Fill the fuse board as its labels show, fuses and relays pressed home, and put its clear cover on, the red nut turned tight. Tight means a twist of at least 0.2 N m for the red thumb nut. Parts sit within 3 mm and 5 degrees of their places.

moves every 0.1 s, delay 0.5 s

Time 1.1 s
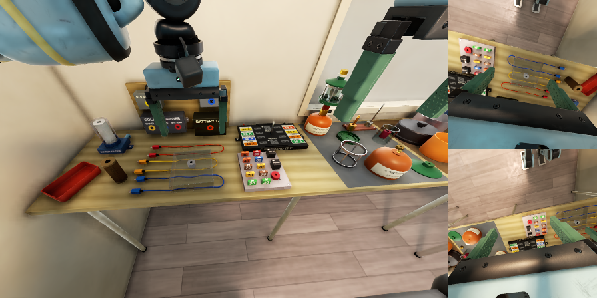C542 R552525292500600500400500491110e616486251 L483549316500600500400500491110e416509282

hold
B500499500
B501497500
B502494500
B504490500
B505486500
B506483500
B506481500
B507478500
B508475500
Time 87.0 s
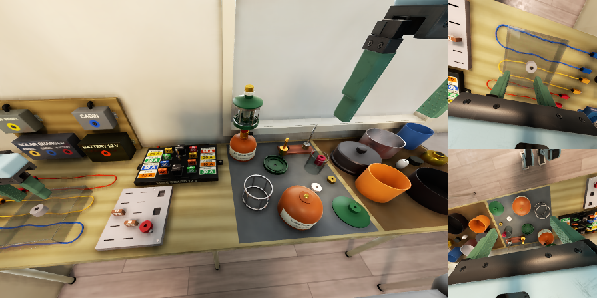C542 R552525292500600500400500491110e616486251 L376589299500600500401500488049e357542226

hold
hold
L501505498500499500500
L502509495
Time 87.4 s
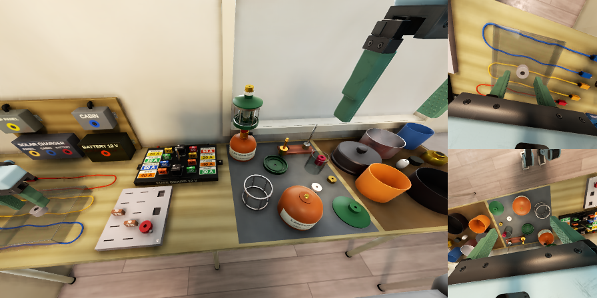C542 R552525292500600500400500491110e616486251 L372596297500600500401500488049e356544222

L501512496
L500512499
L500509500
L500505500
L500502500
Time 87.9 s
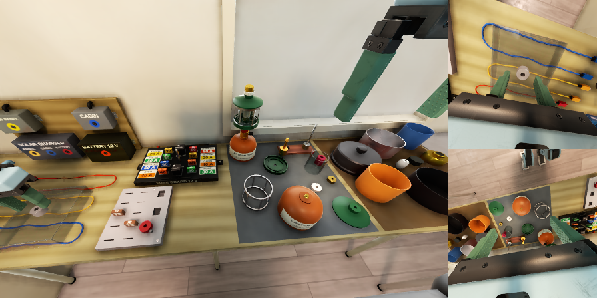C542 R552525292500600500400500491110e616486251 L373598297500600500401500487049e356544222

hold
L500500500500500500460
L500500500500500500460
L500500500500500500460
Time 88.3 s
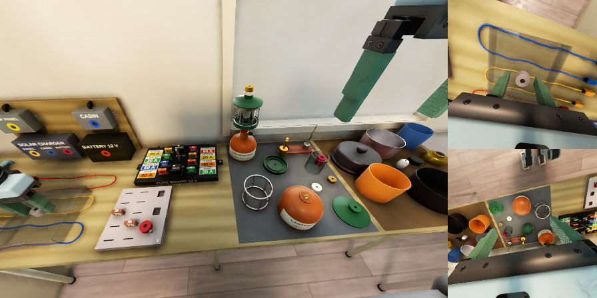C542 R552525292500600500400500491110e616486251 L373602296500600500401500487049e356545221

L500500500500500500470
hold
hold
L500489500
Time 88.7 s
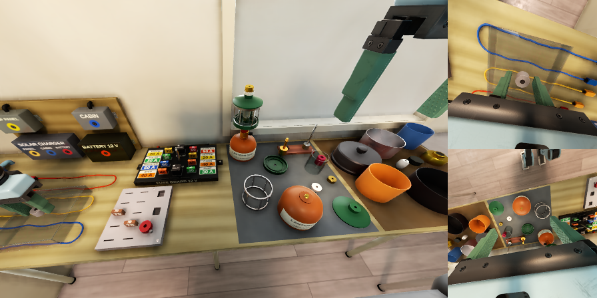C542 R552525292500600500400500491110e616486251 L373602296500600500401500487036e356545221

L500476500
L500461500
L502451500
Re500501500 L510451506e502488514
L520459513
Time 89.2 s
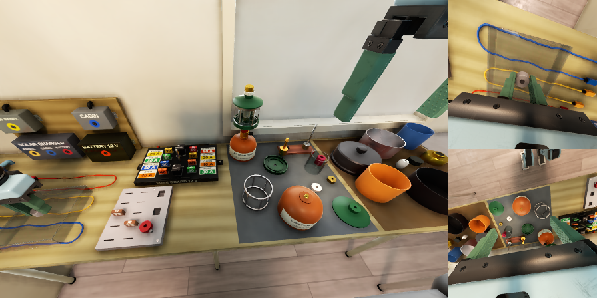C542 R552525292500600500400500491110e616486251 L373602296500600500401500487027e356545221

L533475521
L544492527500501500500
L548500530500502500500
L548500530
